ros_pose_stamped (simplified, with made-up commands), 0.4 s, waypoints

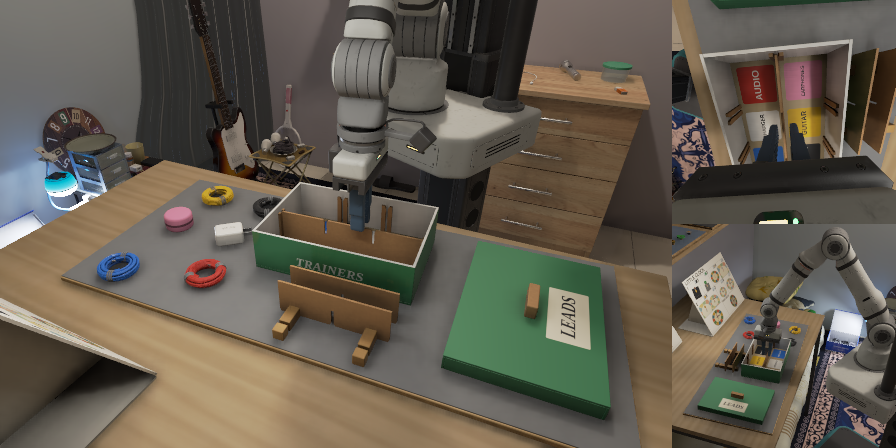R 446 244 83, 0 1 -100, 88 47 0, 16. Camera 858 672 456, -54 -64 -54, -76 65 -1
pose: {position: {x: 0.4463, y: 0.2435, z: 0.0826}, orientation: {x: -0.514, y: -0.858, z: -0.003, w: 0.001}}
gripper: {position: 0.0157}

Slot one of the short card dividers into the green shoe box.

pose: {position: {x: 0.5115, y: 0.2764, z: 0.1141}, orientation: {x: -0.517, y: -0.856, z: -0.001, w: 0.004}}
